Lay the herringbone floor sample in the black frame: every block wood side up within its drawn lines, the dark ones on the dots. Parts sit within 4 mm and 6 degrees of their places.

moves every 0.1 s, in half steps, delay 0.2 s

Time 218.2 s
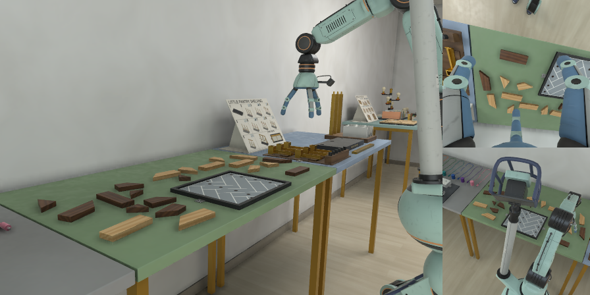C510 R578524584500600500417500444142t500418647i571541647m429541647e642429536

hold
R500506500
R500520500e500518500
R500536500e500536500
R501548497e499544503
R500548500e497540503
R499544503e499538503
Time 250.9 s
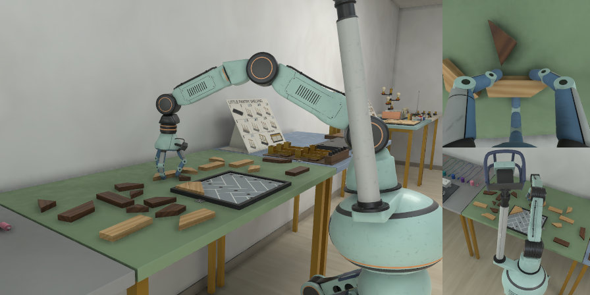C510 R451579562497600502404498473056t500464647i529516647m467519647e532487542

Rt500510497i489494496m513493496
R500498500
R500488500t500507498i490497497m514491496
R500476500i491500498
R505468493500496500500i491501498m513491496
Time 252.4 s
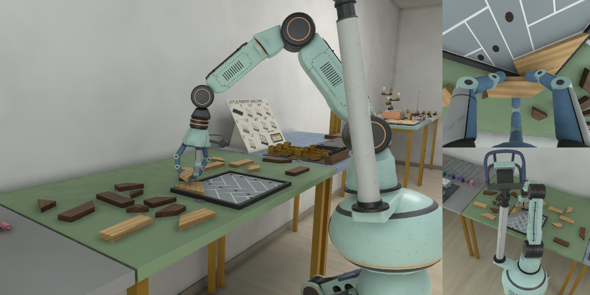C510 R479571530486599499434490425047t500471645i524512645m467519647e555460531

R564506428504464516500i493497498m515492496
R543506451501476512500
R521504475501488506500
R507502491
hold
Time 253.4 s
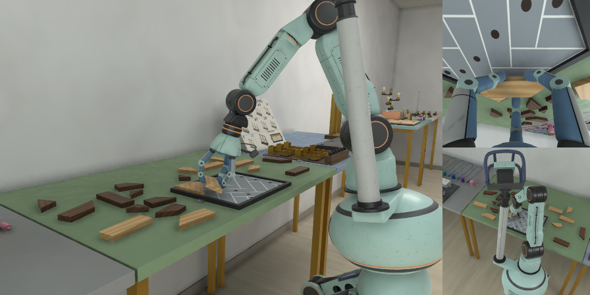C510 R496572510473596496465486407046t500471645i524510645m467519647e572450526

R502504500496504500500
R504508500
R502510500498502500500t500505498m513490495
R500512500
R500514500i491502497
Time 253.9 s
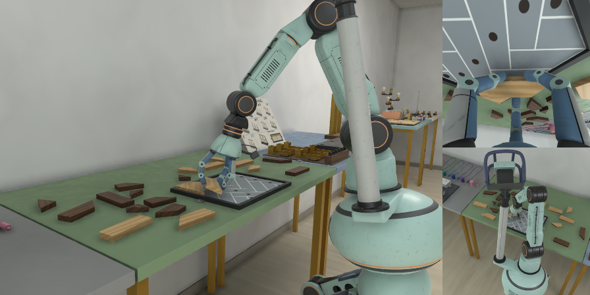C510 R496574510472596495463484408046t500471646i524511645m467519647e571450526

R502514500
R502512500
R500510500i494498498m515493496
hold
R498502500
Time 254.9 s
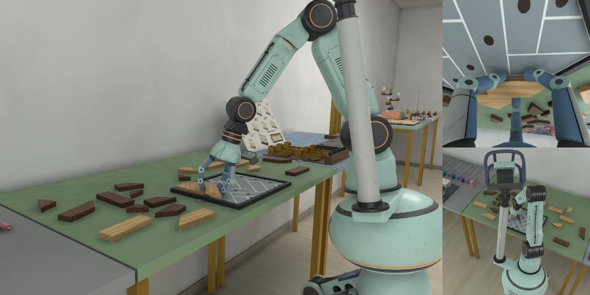C510 R496577510472596495463484409045t500471645i524510645m467519647e568451526

Rt500497500i503502500m498502500
Rt500495500i505503500m496502499
Rt500488501i512509501m493504499
Rt500487501i510509501m496502499
Rt500487501i507507501m501500500
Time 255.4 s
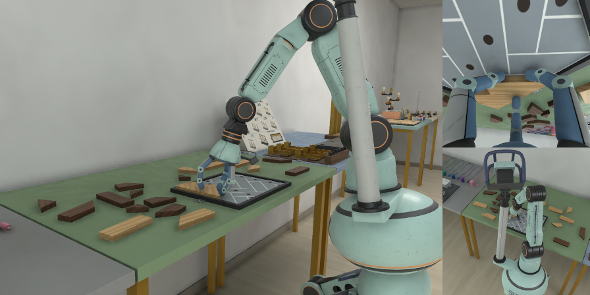C510 R496577510472596495463484409053t500468645i527511645m464521647e568451526

Rt500489501i503504501m503498500
Rt500490502
hold
R500500500i500501500
R496498500
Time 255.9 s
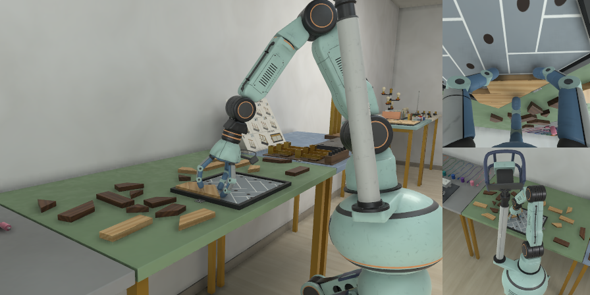C510 R496577509472596495463484409068t500457646i536520646m463521646e568451526

R494498499t500496501
R494500499t500499500
R496500498t500501500
Rt500503500
Rt500505499
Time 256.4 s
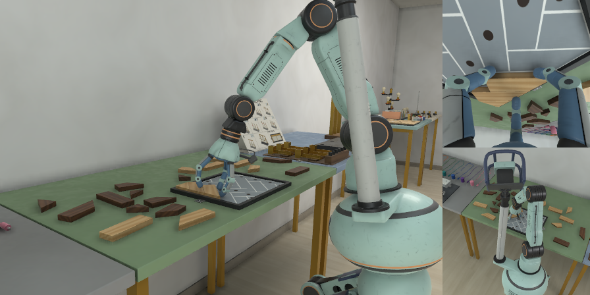C510 R495576509472596495463484409072t500452647i536521646m463521646e568451526

Rt500505499
R500498500t500504499
R502490502t500502500
R504480502
R504474500
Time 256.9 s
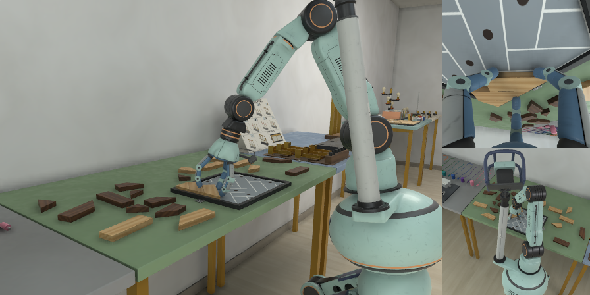C510 R495576509472596494463484409068t500458646i536521646m463521646e568451526

R502476500
R500486500
hold
hold
hold
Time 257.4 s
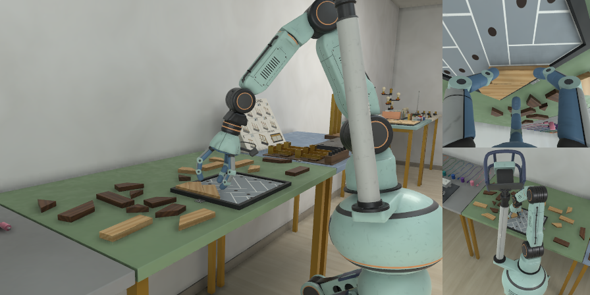C510 R495571509472596494463484409068t500458647i536521646m463521646e572449526

hold
R499500492504496498500t500499500i501501500m499500500
R496500478507486493500
R490500449511466487500
R482500415516446484500
R475502390518430482500
R474502374518418480500
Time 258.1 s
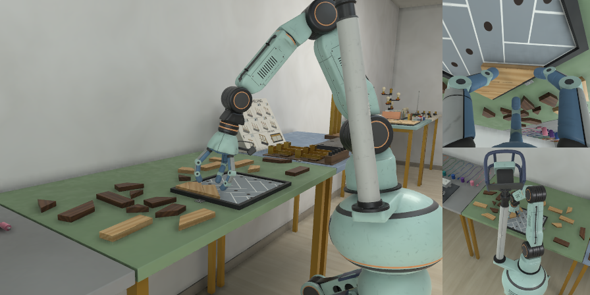C510 R494571504478597496474490404069t500457647i537521646m463521646e569451524

R475502370514414482500
R475504370510414485500
R479510384507422489500
R483516401504434496500
R489516437500456500500
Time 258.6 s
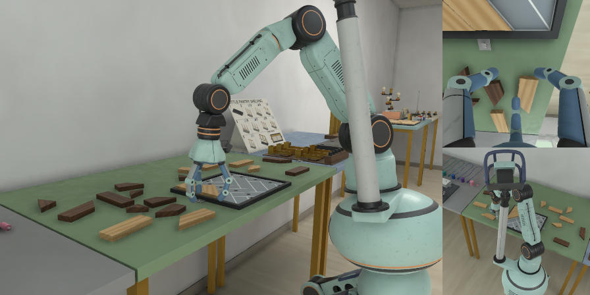C510 R488571471496600502546504411070t500457646i537522646m463521646e553461507

R494514468500478500500
R497506490
R498502498498498502500
hold
R500500502500500500500
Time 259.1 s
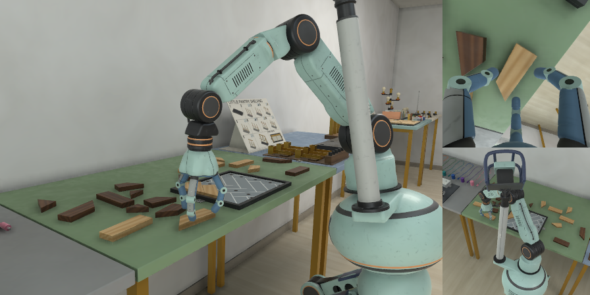C510 R485575456498600503574504433070t500457646i537522646m463521646e547468497

hold
R500500500
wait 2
R502504502
R502508504500502500500
R503512506
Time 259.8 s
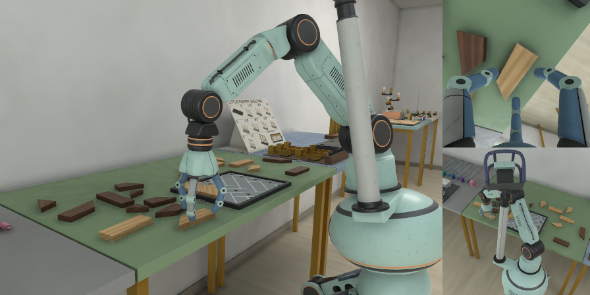C510 R485575456497600503575504434070t500457646i537522646m463521646e547468497

R503516506
R500516502
R500514500t500501500i499499500m501500500
R500510500t500504499i495497499m506497499
R500506500t500505500i496498500m504498500
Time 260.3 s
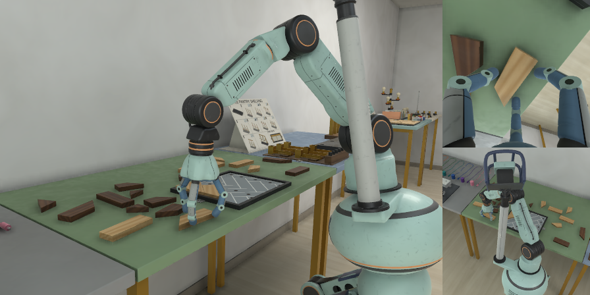C510 R486578457497600503574504433070t500457646i537522646m463521646e547468498

Rt500505500i496498500m504498500
Rt500504501i497498501m503498501
Rt500504500i497498500m504498500
Rt500499500i496497500m504498500
Rt500499500i496497500m499500500
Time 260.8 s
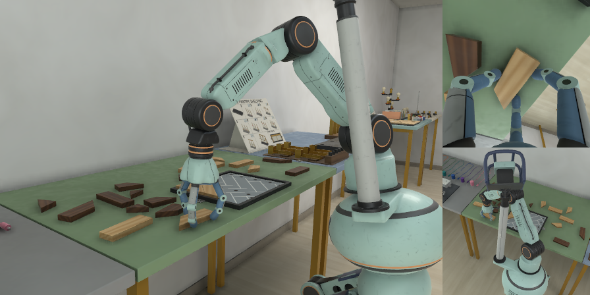C510 R486579457497600503574504433059t500463647i532519646m467519646e546469497

Ri496497500
Rt500502500i499499500m502499500
Rt500507498i496497498m507496498
Rt500510498i493495497m512493497
R500498500t500511497i491494496
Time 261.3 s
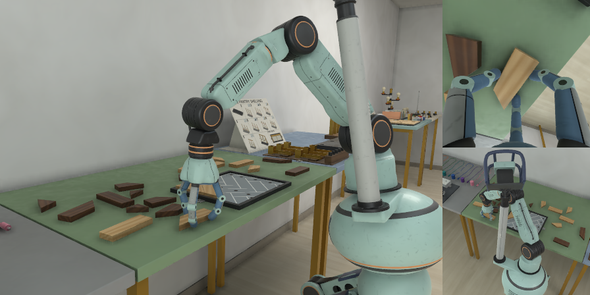C510 R486579457497600503574504433056t500462647i528517647m468518647e546469497

R500490500t500511497i492493497m507493497
R500478502t500510498i493494498m507493498
R503468506498496500500
R508462515498492502500i496494499
R521470540500478504500i495494498
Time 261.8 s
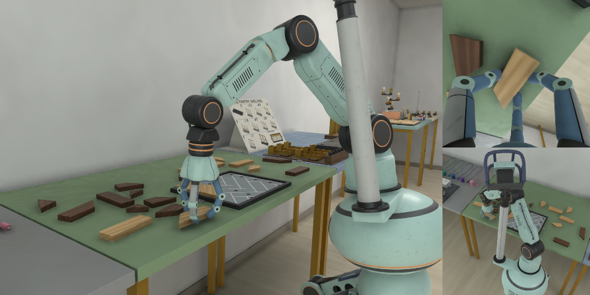C510 R486577457497600503574504433047t500464646i523516645m476516645e547468498

R533482565501464508500
R544492590499450510500
R541498580501456510500
R520500538501480506500
hold
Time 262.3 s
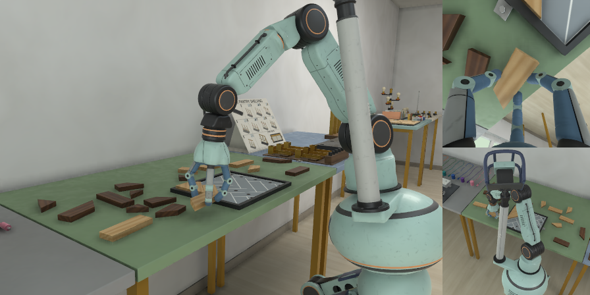C510 R493571471491600500589508455045t500463647i522516645m478516645e557458509

R498500498502500498500
hold
hold
R492500503500498502500
R481500510500492504500
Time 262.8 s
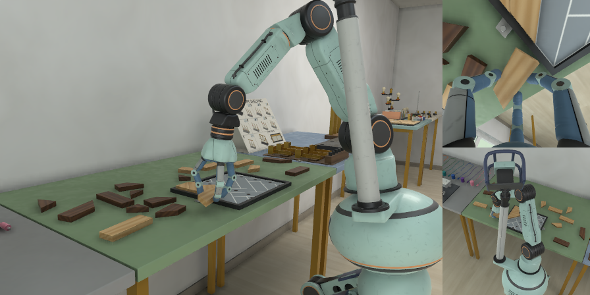C510 R495571476489599500593510464045t500463647i522516645m478516645e560455512

R466500534501480508500
R460500559503470510500
R505500582505460511500
R561500592506456513500
R588500583506458513500
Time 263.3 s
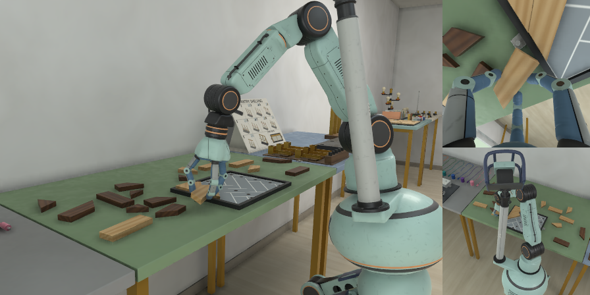C510 R490571481485599499595514474045t500463647i521516645m478516645e559456514

R583504561507464511500
R556506534505478509500
R532506518503488508500
hold
hold
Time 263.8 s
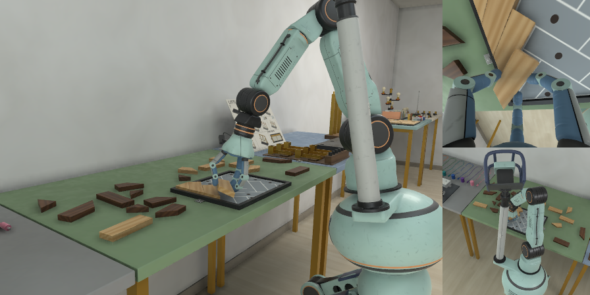C510 R506572501474596496596527511044t500463647i521516645m478516645e577447525

hold
hold
hold
R502502500
R502504502498500498500
R500508502
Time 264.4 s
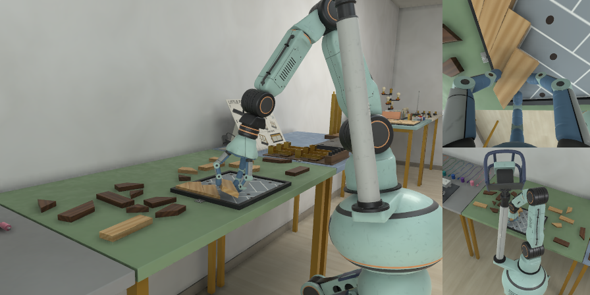C510 R508572502472596496595528513044t500463647i521516645m478516645e578447525

R500510500
R500512500
R500512500
R500512500
R500512500
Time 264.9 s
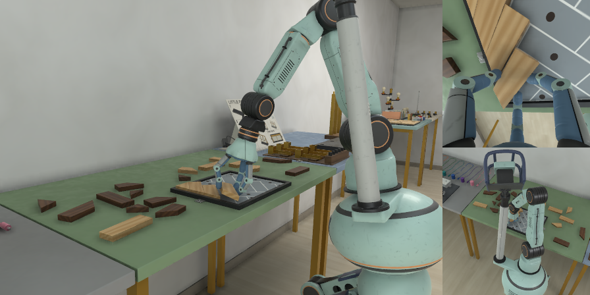C510 R508575502473596495595527513044t500463647i521516645m478516645e576448525

R500510500
R500506500
hold
R500500498
R500500496
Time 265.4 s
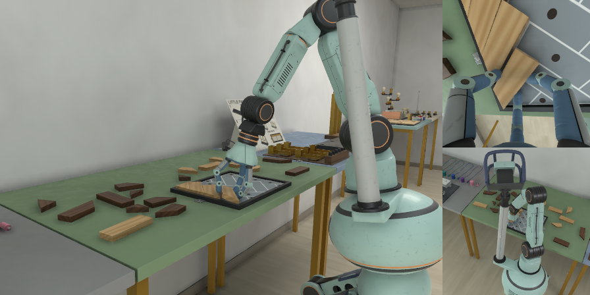C510 R508577502473596495595527513044t500463647i521516645m478516645e574448525

R497500494t500508498i497495499m503496498
Rt500503500i499498500m501498500
Rt500499500i501501500m499500500
Rt500497500i503502500m497501500
Rt500495500i505502500m495502500
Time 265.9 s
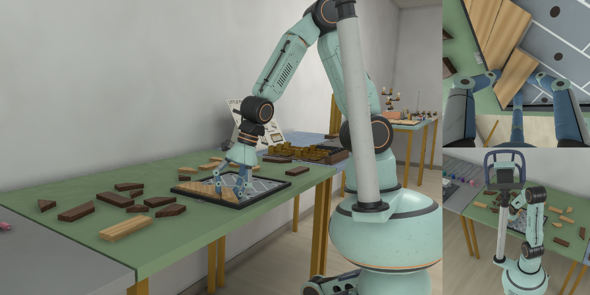C510 R508577501473596495595527513045t500462647i522516645m478517645e574449524

Rt500494500i511504501m487505501
Rt500497499i510503501m489504501
Rt500501500i508502501m492502501
Rt500503500i507501501m495501501
R500498500i506501501m496501501
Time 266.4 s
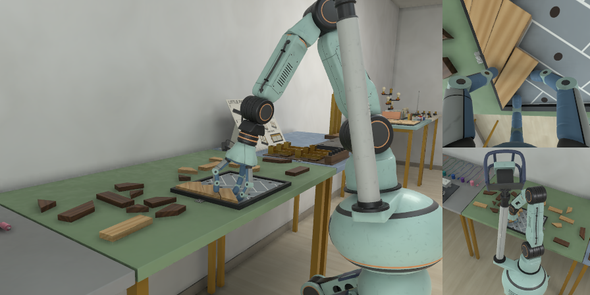C510 R508577501473596495595527513062t500457647i531519646m468520646e574449524

R498494500i506502501m495501501
R496496500i503501501m498500500
R496498500i499500500
Rm501500500
Rm501500500
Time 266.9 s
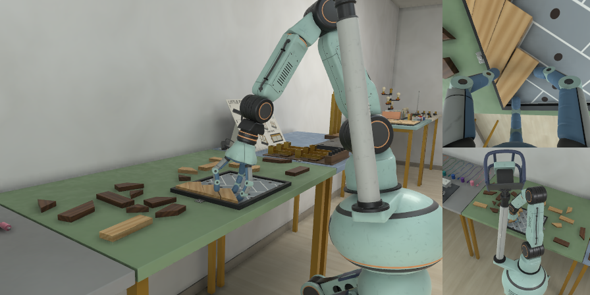C510 R507576501473596495595527513068t500459647i537521647m463521647e574448524

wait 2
R502492500t500498500i501501500m499501500
R504482502
R504476504498502498500
R499476512497506494500i501501500
R494482537499518488500
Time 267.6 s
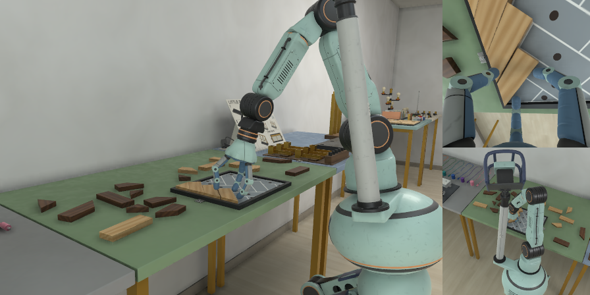C510 R507574501473596495595527513068t500458647i536521647m464521647e576448525

R491492565498532482500
R489498596495546476500
R487500616495556476500
R488502626498562478500
R488502628500562480500
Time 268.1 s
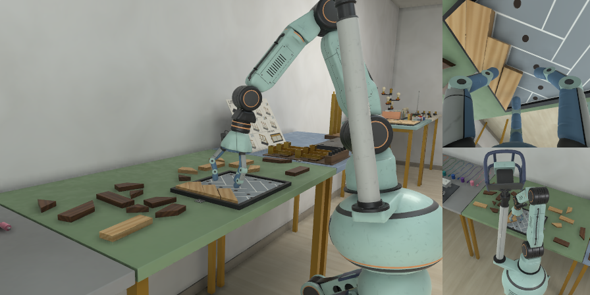C510 R506571515485599497598515490069t500458647i537522647m463521647e576448528

R488502628502562486500
R488502628503564492500
R489502630502564496500
R488500628502564498500
R489500630504564498500
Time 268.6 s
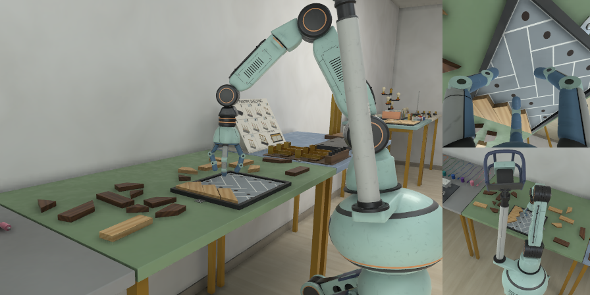C510 R504571549499600498577500436069t500458647i537522647m463521647e569452536

R490502628504562500500
R491502630504564500500
R488502628502564500500
R489502630504564500500
R488502628504562500500
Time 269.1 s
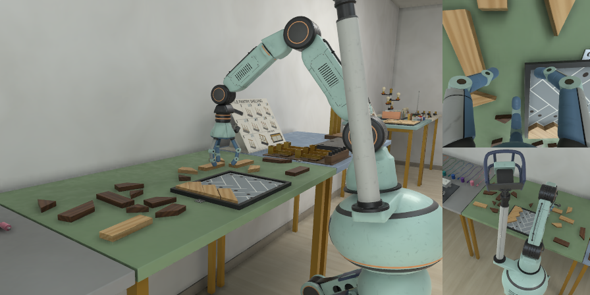C510 R501571584500600499528499404069t500458647i537522647m463521647e563460548

R488504628504562500500
R490506622504560500500
R490512610506556499500
R492516589506546499500
R494516557504528500500
